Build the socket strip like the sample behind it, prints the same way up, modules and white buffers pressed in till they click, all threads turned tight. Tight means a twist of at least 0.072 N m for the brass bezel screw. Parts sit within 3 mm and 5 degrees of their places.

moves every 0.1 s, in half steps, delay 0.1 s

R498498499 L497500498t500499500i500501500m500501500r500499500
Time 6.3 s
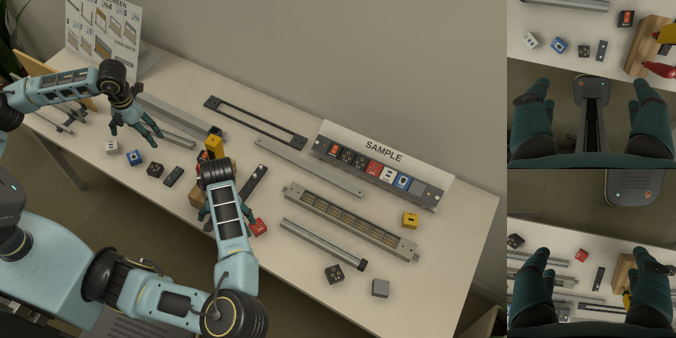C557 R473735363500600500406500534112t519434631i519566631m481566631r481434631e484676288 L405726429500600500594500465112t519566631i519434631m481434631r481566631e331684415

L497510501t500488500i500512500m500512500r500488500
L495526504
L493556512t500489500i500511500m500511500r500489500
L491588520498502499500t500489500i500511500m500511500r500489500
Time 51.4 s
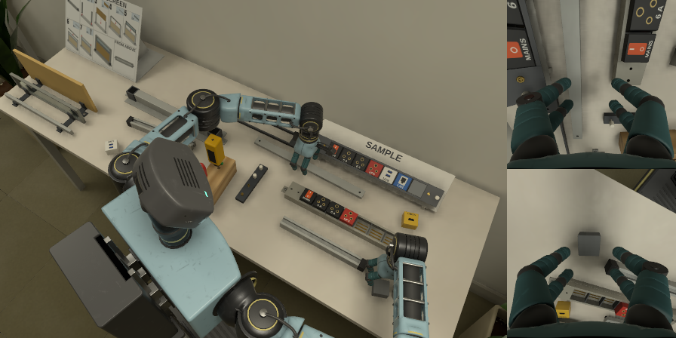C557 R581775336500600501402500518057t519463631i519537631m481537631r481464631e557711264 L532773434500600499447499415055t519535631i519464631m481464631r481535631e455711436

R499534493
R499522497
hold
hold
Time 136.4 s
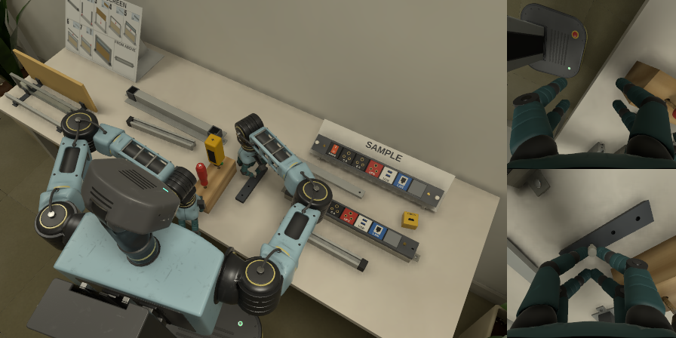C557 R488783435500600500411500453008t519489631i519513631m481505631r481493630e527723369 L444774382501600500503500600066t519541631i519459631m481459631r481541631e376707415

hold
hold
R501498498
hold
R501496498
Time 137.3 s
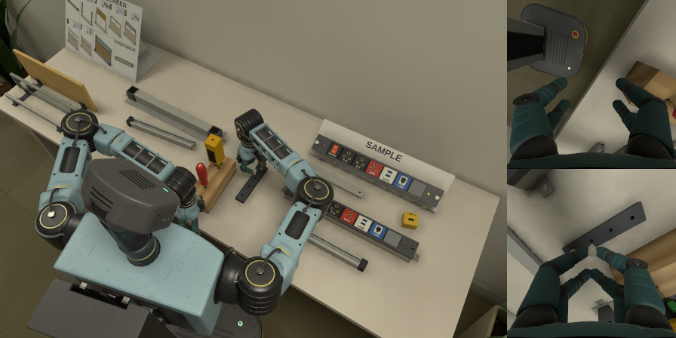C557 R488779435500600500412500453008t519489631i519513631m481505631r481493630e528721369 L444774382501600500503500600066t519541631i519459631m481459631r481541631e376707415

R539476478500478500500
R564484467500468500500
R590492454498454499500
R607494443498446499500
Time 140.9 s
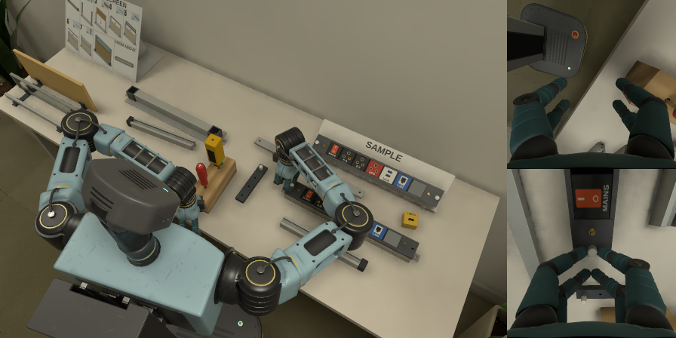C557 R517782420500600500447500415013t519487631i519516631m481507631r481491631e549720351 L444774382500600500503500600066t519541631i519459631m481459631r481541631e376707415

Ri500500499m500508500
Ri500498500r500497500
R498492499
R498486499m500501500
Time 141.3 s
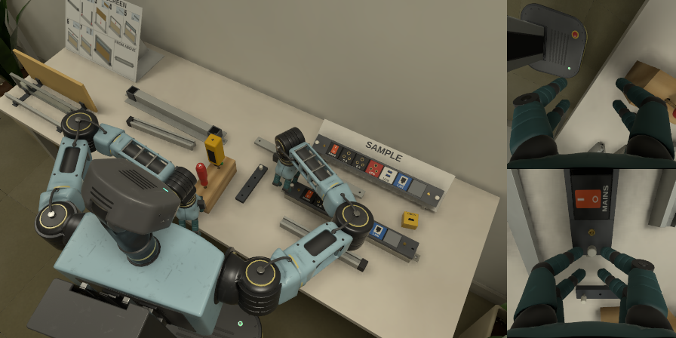C557 R517782420500600500447500415023t519481631i519520631m481517631r481483631e549720351 L444774382500600500503500600066t519541631i519459631m481459631r481541631e376707415

R498478499
R498476499
R499480497
hold
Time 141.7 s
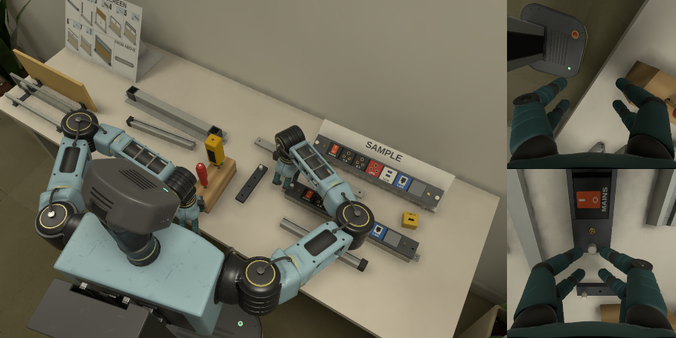C557 R517780420500600500447500415021t519481631i519519631m481518631r481482631e549719351 L444774382500600500503500600066t519541631i519459631m481459631r481541631e376707415

hold
R498498499t500505500i500495500m500495500r500504500
hold
Rt500505500i500495500r500504500
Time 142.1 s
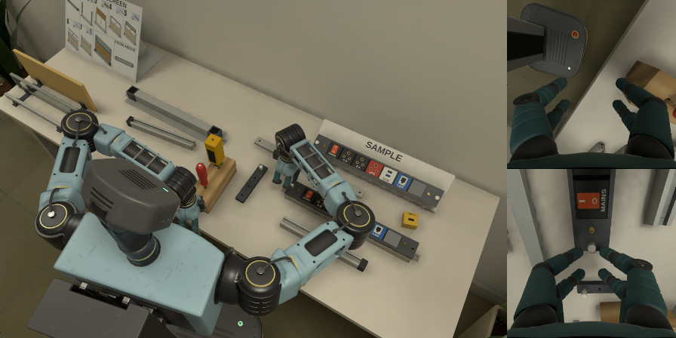C557 R517778420500600500447500415021t519481631i519519631m481518631r481482631e549719351 L444774382500600500503500600066t519541631i519459631m481459631r481541631e376707415

Rt500505500i500495500m500495500r500504500
Rt500505500i500495500m500495500r500504500
Rt500505500i500495500r500504500
Rt500505500i500495500m500495500r500504500
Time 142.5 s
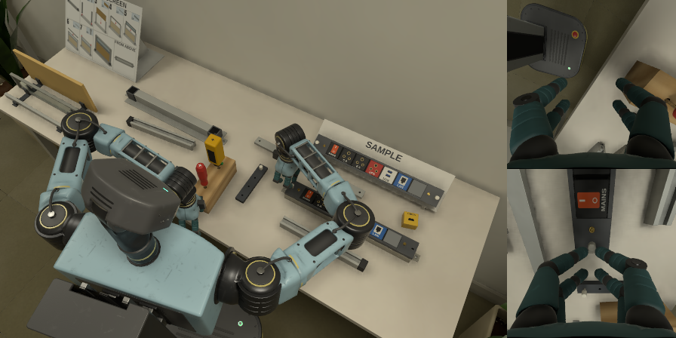C557 R517778420500600500447500415007t519489631i519512631m481511631r481488631e549719351 L444774382500600500503500600066t519541631i519459631m481459631r481541631e376707415

Rt500505500i500495500m500495500r500504500
Rt500504500i500495500m500495500r500504500
Rt500503500r500504500
Rt500501500i500498499m500499500r500501500
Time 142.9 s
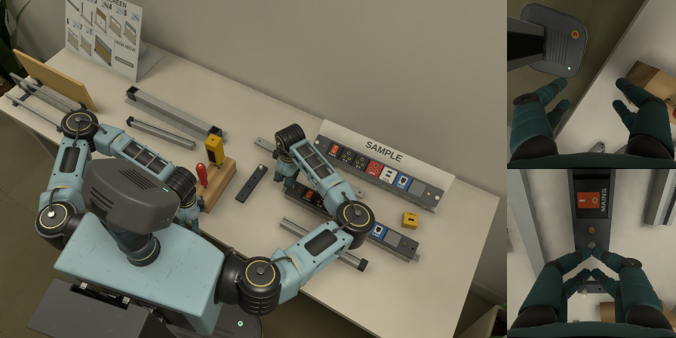C557 R517778420500600500447500415000t519493631i519508631m481507631r481491631e549719351 L444774382500600500503500600066t519541631i519459631m481459631r481541631e376707415

Rt500505498i500493497m500494498r500505498
Rr500505498
Ri500493497m500494497
Rr500505498
R499504497
R499514497m500495498
R499522497t500504498
R498522499i500494497
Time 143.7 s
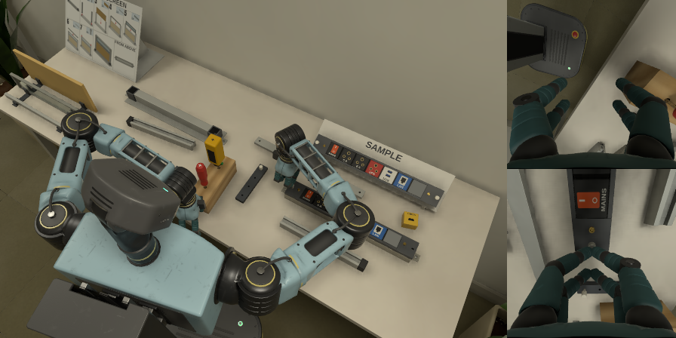C557 R517779420500600500447500415000t519495631i519507632m481505631r481492631e549719351 L444774382500600500503500600066t519541631i519459631m481459631r481541631e376707415

R498526499t500508496i500487494m500488494r500512494
R498530499t500519489i500471482m500473482r500527483
R500532500t500529480i500459467m500461467r500539468
Ri500458465m500461466r500539467
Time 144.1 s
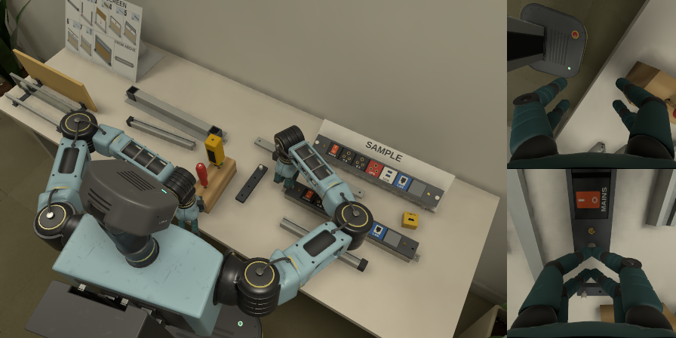C557 R517780420501600500447501415000t519495631i519507631m481505631r481493631e548720351 L443774381501600500504500600066t519541631i519459631m481459631r481541631e376707415

R501526498
R501514498
R501502498
R501490498
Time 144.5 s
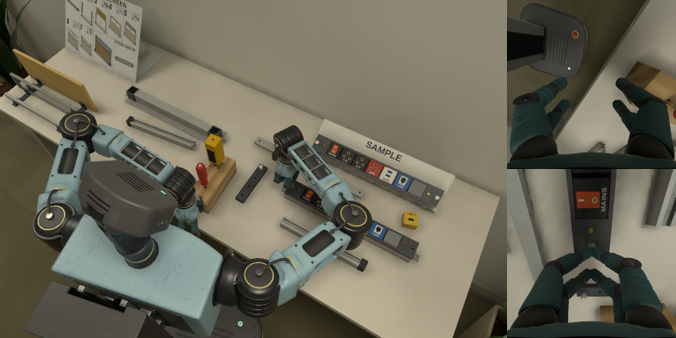C557 R516780420502600500447501415000t519495631i519506631m481503630r481494630e548720352 L443774381501600500503500600066t519541631i519459631m481459631r481541631e376707415

R501482498
hold
hold
hold
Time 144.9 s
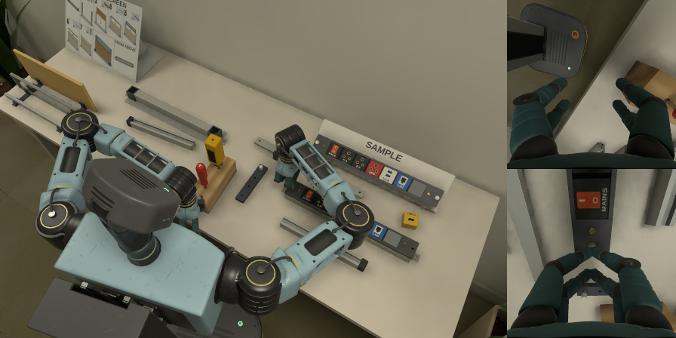C557 R517780420500600499447500415000t519495630i519507632m481503630r481494630e549719351 L444774382500600500503500600066t519541631i519459631m481459631r481541631e376707415

hold
hold
R498500499
hold
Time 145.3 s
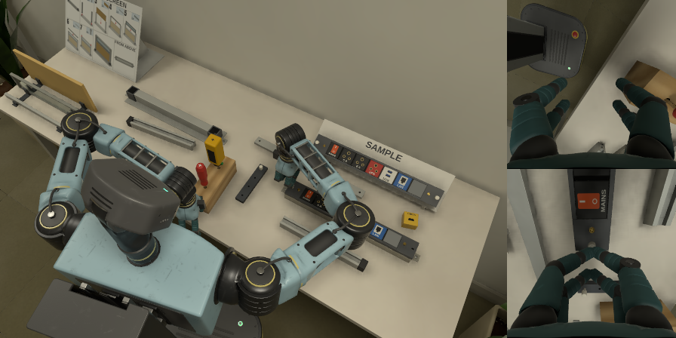C557 R517778420500600500447500415000t519498629i519507632m481503630r481494630e549719351 L444774382500600500504500600066t519541631i519459631m481459631r481541631e376707415

R497498498
R497498498t500523484i500461468m500465470r500536471
Rt500518488i500468476m500472478r500529479
Rt500512493i500476485m500480486r500520487
Rt500505496i500485491m500489493r500511493
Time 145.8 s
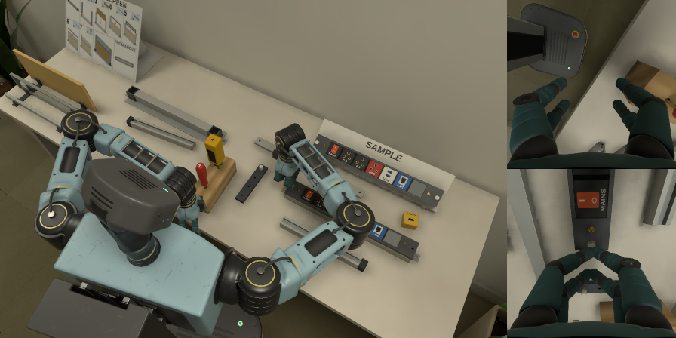C557 R516778420500600500447500415000t519497629i519507631m481504630r481494630e549719351 L444774382500600500503500600066t519541631i519459631m481459631r481541631e376707415

Rt500499499i500496497m500499498r500501498
Rt500499500i500497498m500500499r500500499
R498498499t500499500i500498498m500500499r500500499
R498488499t500495500i500502499m500504500r500497500
R498480499500498500500t500488501i500511501m500512501r500490501
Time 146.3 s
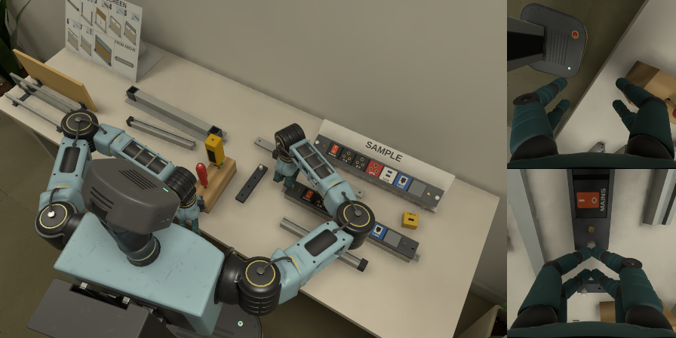C557 R516778420500600500447500415000t519494630i519507631m481506630r481492630e549719351 L444774382500600500503500600066t519541631i519459631m481459631r481541631e376707415

R495476502500488500500t500483501i500516501m500517501r500485501
R491482504500474500500t500487501m500514501r500487501
R483488511500450500500t500494500i500508500r500493500
R475494516500426500500t500499500m500503500r500498500
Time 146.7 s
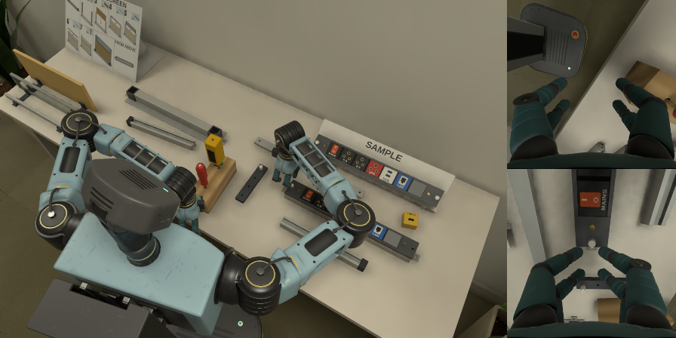C557 R516775420500600500452500412025t519479631i519520631m481519631r481480631e549718351 L444774382500600500503500600066t519541631i519459631m481459631r481541631e376707415

R470498520500400500500t500501500i500500499m500500501
R468498521500378500500i500499500m500499500
R467500523500364500500r500501500
R464498524500358500500t500501500
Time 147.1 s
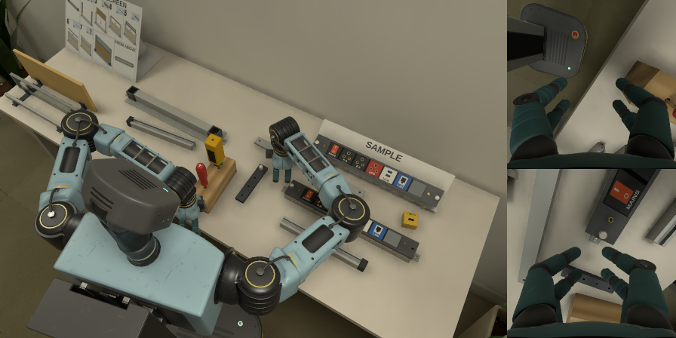C557 R512774424500600500499500400028t519478631i519522631m481522631r481478631e546717355 L444774382500600500503500600066t519541631i519459631m481459631r481541631e376707415

R464498524500356500500i500499500m500499500
R464498524500354500500
R464500524502354501500t500501501i500499500m500499500r500501501
R466500524502354501500i500499500m500499500
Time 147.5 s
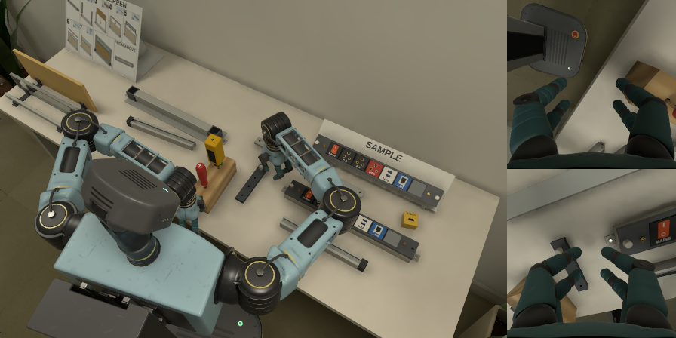C557 R506774428500600499572499430026t519479631i519521631m481521631r481479630e541717360 L444774382500600500503500600066t519541631i519459631m481459631r481541631e376707415

R466498524502360501500t500501500
R466498524500366500500r500501500
R468498521500386500500
R474502518500408500500
